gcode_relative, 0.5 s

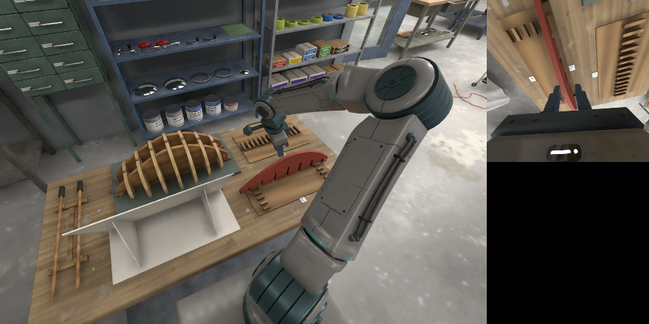R 484 -244 1026, 1 -27 -96, 99 -16 6, 28. Base. Camera -4 117 1610, 62 -28 -74, -41 -91 0

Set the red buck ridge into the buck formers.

G91 G1 X-11.9 Y-67.0 Z-16.5 A-2.6 B3.6 C8.6 S27.8
